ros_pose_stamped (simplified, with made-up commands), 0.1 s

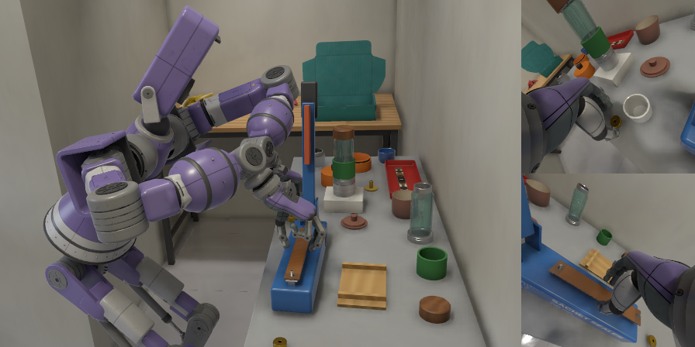R 537 -165 101, 1 -1 -100, 99 12 0, 42, tips 15 18 124, 24 75 125, 7 75 125, -10 40 66. L 434 126 45, 0 0 -100, -40 -92 0, 42, tips 15 -18 125, 24 -75 125, 7 -75 125, -10 -41 66. Base. Camera 828 -1176 682, -32 87 -37, 95 32 -6
right_pose: {position: {x: 0.5371, y: -0.1654, z: 0.1008}, orientation: {x: 0.663, y: 0.749, z: -0.001, w: 0.004}}
right_gripper: {position: 0.0421}
right_thumb: {thumb_x: 0.0148, thumb_y: 0.0183, thumb_z: 0.1242}
right_index: {index_x: 0.0239, index_y: 0.0753, index_z: 0.1252}
right_middle: {middle_x: 0.0066, middle_y: 0.0755, middle_z: 0.1252}
right_ring: {ring_x: -0.0100, ring_y: 0.0403, ring_z: 0.0656}
left_pose: {position: {x: 0.4337, y: 0.1258, z: 0.0446}, orientation: {x: -0.979, y: 0.204, z: 0.001, w: 0.002}}
left_gripper: {position: 0.0421}
left_thumb: {thumb_x: 0.0147, thumb_y: -0.0182, thumb_z: 0.1248}
left_index: {index_x: 0.0238, index_y: -0.0754, index_z: 0.1254}
left_middle: {middle_x: 0.0067, middle_y: -0.0751, middle_z: 0.1254}
left_ring: {ring_x: -0.0104, ring_y: -0.0405, ring_z: 0.0659}
base: {forward: 0.0000, left: 0.0000, turn_left: 0.000}

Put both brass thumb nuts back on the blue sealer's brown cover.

right_pose: {position: {x: 0.5378, y: -0.1784, z: 0.1249}, orientation: {x: 0.640, y: 0.768, z: 0.003, w: 0.022}}
right_gripper: {position: 0.0422}
right_thumb: {thumb_x: 0.0149, thumb_y: 0.0176, thumb_z: 0.1243}
right_index: {index_x: 0.0239, index_y: 0.0754, index_z: 0.1252}
right_middle: {middle_x: 0.0065, middle_y: 0.0756, middle_z: 0.1252}
right_ring: {ring_x: -0.0099, ring_y: 0.0403, ring_z: 0.0657}
left_pose: {position: {x: 0.4335, y: 0.1257, z: 0.0444}, orientation: {x: -0.979, y: 0.204, z: 0.001, w: 0.002}}
left_thumb: {thumb_x: 0.0145, thumb_y: -0.0183, thumb_z: 0.1248}
left_index: {index_x: 0.0238, index_y: -0.0756, index_z: 0.1254}
left_ring: {ring_x: -0.0104, ring_y: -0.0405, ring_z: 0.0660}
base: {forward: 0.0000, left: -0.0001, turn_left: 0.000}
